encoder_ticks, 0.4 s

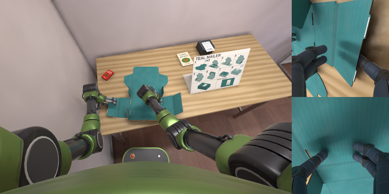R joints -30 16 57 -36 -90 -48, 512 -56 801, 17 2 -98, 4 100 3, 47, tips 0 -33 145, 12 31 147, -12 31 147. L joints 15 9 70 -3 -78 -104, 487 253 816, 1 -60 -80, 0 80 -60, 51, tips 0 34 146, 12 -33 146, -12 -33 147. Torso joints 763. Base. Head 0 64. Camera 89 2 1747, 44 0 -90, 0 -100 0
1707,2235,2697,1635,1028,1499,47,0,-33,145,12,31,147,-12,31,147,2217,2146,2849,2010,1160,867,51,0,34,146,12,-33,146,-12,-33,147,763,0,0,2048,2047,2776

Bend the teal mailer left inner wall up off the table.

1715,2236,2665,1644,1063,1508,57,0,-39,147,12,37,149,-12,31,147,2156,2111,2990,2047,1044,921,51,0,35,146,12,-33,146,-12,-33,146,761,0,0,2048,2047,2776
